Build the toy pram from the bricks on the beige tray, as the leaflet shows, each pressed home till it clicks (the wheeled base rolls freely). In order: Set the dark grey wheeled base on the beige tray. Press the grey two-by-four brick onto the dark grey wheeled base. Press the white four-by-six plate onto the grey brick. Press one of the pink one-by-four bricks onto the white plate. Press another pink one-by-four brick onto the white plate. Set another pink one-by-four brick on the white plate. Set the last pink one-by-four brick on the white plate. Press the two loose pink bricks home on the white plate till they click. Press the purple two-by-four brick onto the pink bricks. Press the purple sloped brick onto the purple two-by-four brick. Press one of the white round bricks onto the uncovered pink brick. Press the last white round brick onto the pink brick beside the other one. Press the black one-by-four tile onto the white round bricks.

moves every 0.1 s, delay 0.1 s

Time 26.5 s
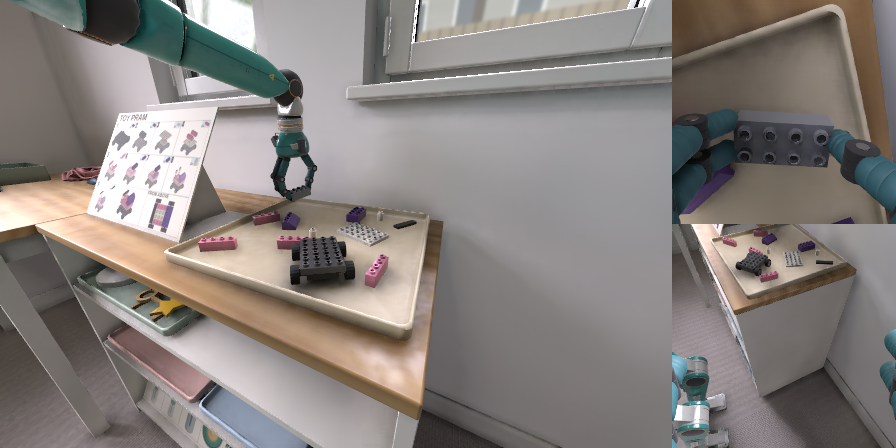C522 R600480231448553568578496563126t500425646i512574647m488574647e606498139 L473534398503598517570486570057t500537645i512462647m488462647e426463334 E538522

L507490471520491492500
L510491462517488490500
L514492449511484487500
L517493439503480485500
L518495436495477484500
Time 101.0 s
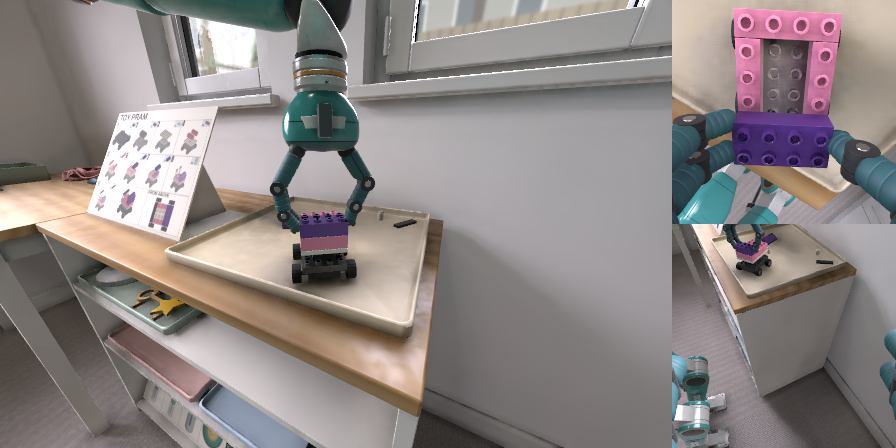C522 R600479231448553568578496563126t500425646i512574647m488574647e606498140 L495527319501600497599500516057t500536644i512462646m488462646e422453332 E538522

L499499501t500502500i500497500m500497500
L499493502t500502500i500496500m500496500
L498486506501499499500t500508500i500492500m500492500
L493483516508494495500t500509500i500495500m500494500
L487486527515487491500t500506500i500497500m500497500
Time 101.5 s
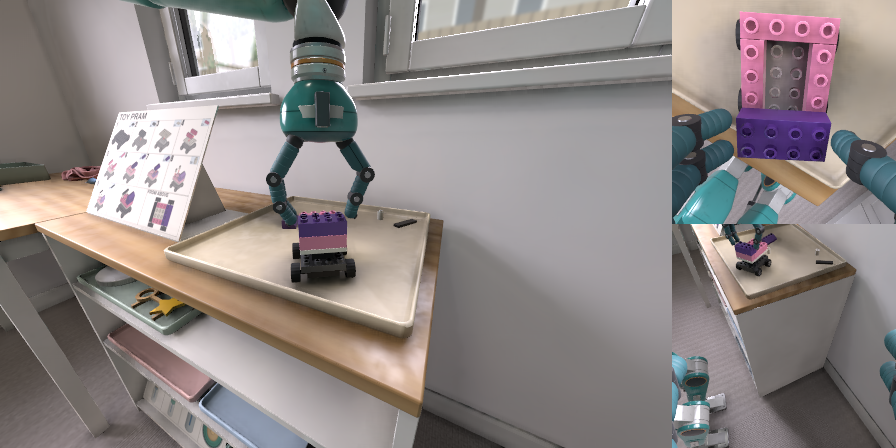C522 R600479231448553568578496563126t500425646i512574647m488574647e606498139 L494523320501600498599499516067t500542645i512457646m488457646e420452331 E538522

L483492533519481488500
L482498536519476487500t500500501
L483501540513471489500t500500501
L482501543506468490500
L482502544501467491500
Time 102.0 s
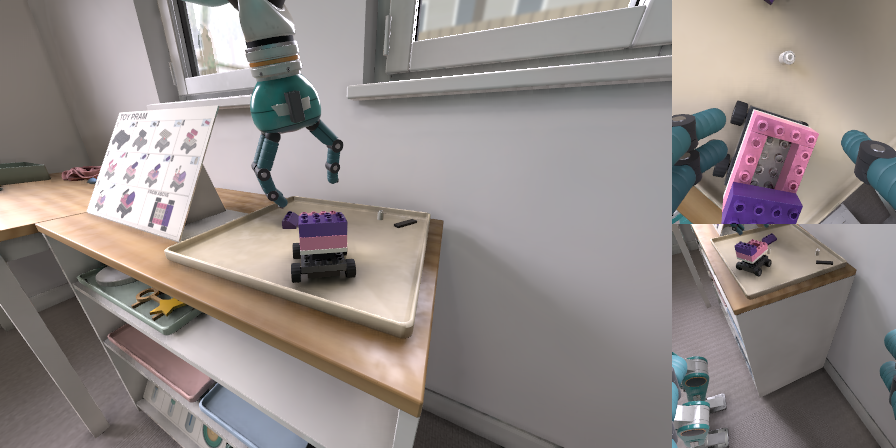C522 R600479231448553568578496563126t500425646i512574647m488574647e606498139 L486520338514594530583472548076t500547645i512454646m488454646e405448322 E538522

L481503544499466491500
L482505544498466491500
L482509543496467492500e502500502
L484514541488470496500
L487518537480474499500
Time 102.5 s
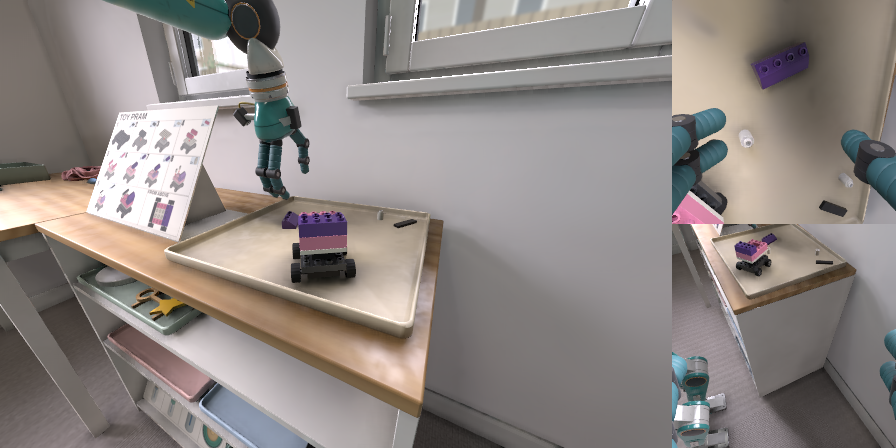C522 R600479231448553568578496563126t500425646i512574647m488574647e606498139 L476522362509594534534465587076t500547646i512454646m488454646e402448320 E538522

L491528526476479502500
L495532515477484503500
L498530506486490502500
L500522501
L499512499500500501500
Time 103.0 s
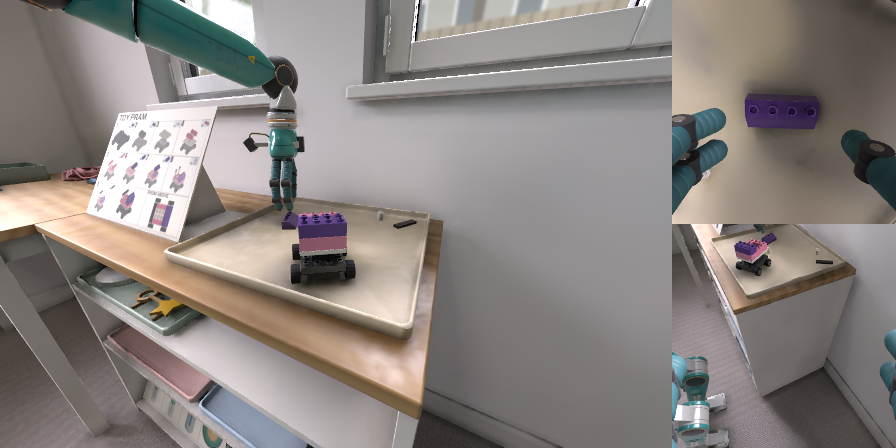C522 R600479231448553567578496563126t500425646i512574647m488574647e606498139 L472536373500600500501500600076t500547646i512454646m488454646e415456329 E538522

L500504500
L500501501500500500500
hold
hold
L500506499
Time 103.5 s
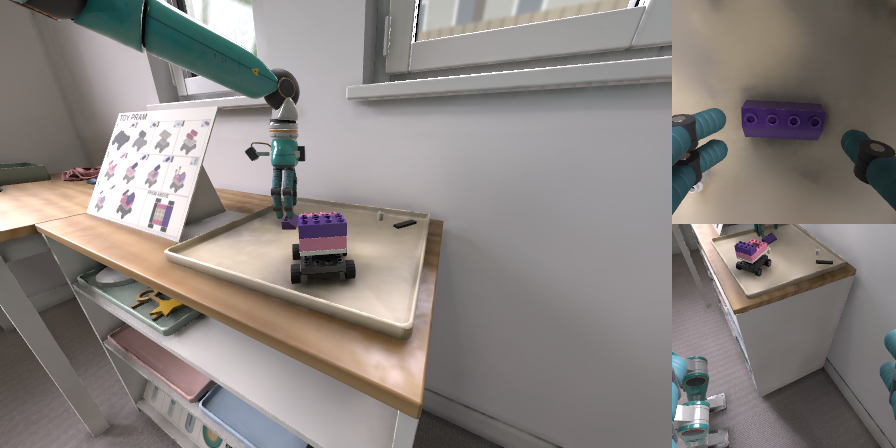C522 R600479231448553567578496563126t500425646i512574647m488574647e606498139 L472540373500600500500500600076t500547646i512454646m488454646e416458330 E538522

L500512499501501500500
L500514499
L500513500
L500511500
L500508500
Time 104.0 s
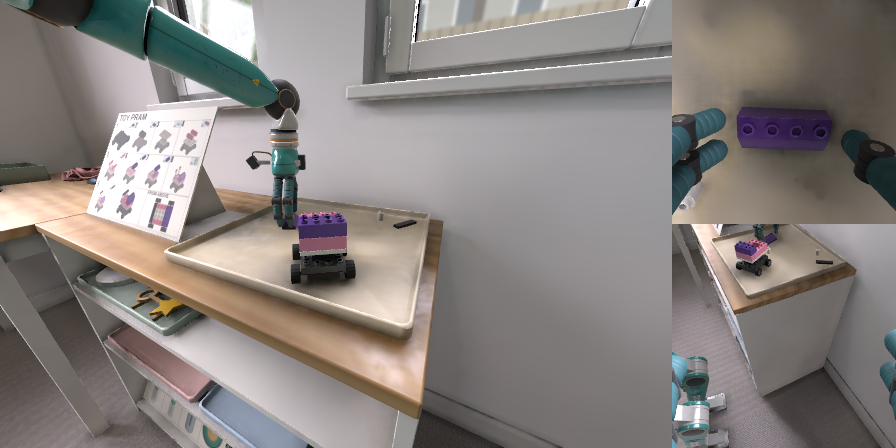C522 R600479231448553568578496563126t500425646i512574647m488574647e606498139 L472545373500600500501500600076t500547646i512454646m488454646e417460330 E538522

hold
L500501500
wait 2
Lt500492500i500509500m500509500
Lt500488500i500512500m500512500
Lt500489500i500512500m500512500
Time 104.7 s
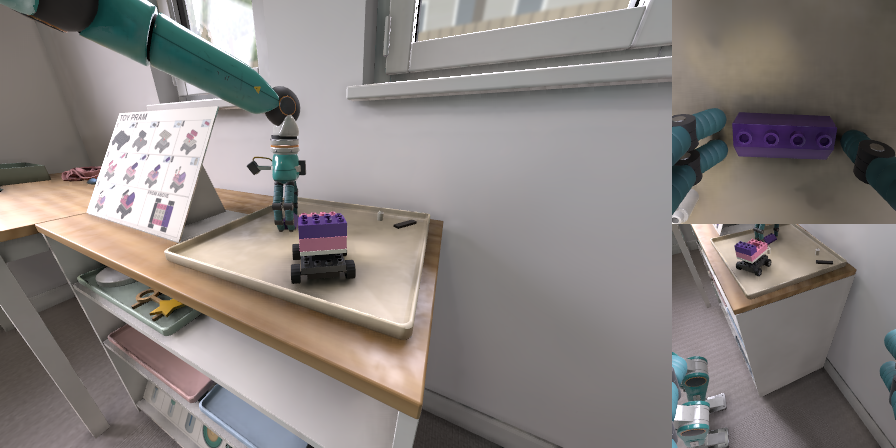C522 R600479231448553568578496563126t500425646i512574647m488574647e606498139 L472547373500600501501499600073t500546646i512456646m488455646e417460330 E538522

Lt500499500i500501500m500501500
Lt500491498i500506499m500506499
Lt500480496i500514498m500514498
Lt500473493i500520496m500520496
Li500520496
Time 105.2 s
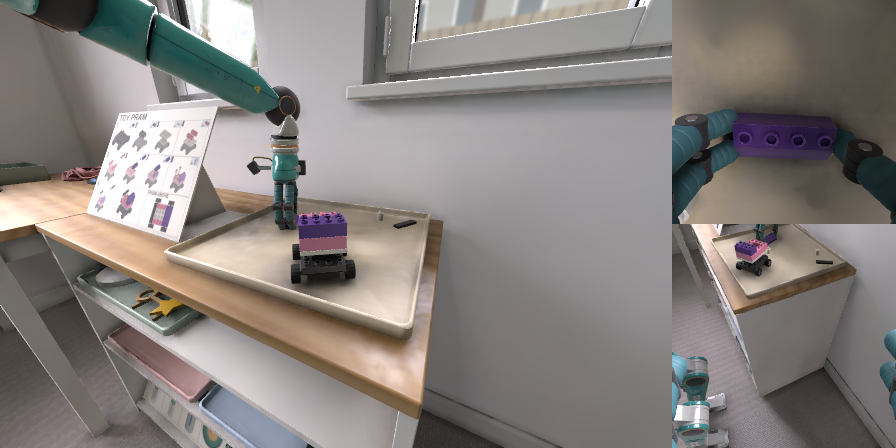C522 R600479231448553568578496563126t500425646i512574647m488574647e606498139 L472547373500600501501499600058t500538645i512463646m488463646e417460330 E538522

L500496500t500473493i500523496m500522496
L500487500
L500475500505503499500i500523495
L500465499514509498500
L501459494521515497500
L504456487525520498500
